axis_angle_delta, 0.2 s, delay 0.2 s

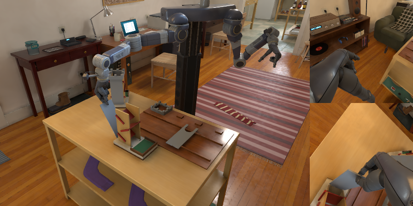R 293 -744 201, 44 25 -86, -77 -38 -50, 0, tips 16 39 123, 17 51 125, 7 45 63, -11 43 56, -22 42 51. L 339 331 302, 5 -57 -82, -100 -9 0, 72, tips 15 13 123, 15 -105 124, 6 -44 74, -10 -40 66, -21 -39 60. Base. Camera 1418 -901 839, -80 32 -50, 37 93 0

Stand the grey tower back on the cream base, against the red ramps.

right position: 1.1 0.7 0.8; rotation: -0.54 0.84 0.00 10.4; thumb: 0.6 2.6 -1.2; index: 0.5 -2.5 -1.3; middle: 0.0 0.0 0.0; ring: 0.0 -0.1 0.0; little: 0.1 0.0 0.0
left position: 0.0 0.0 0.0; rotation: -1.00 -0.01 -0.02 0.1; thumb: 0.0 0.0 0.0; index: 0.0 0.0 0.0; middle: 0.0 0.0 0.0; ring: 0.0 0.0 0.0; little: 0.0 0.0 0.0
base: 0.0 0.0 0.0
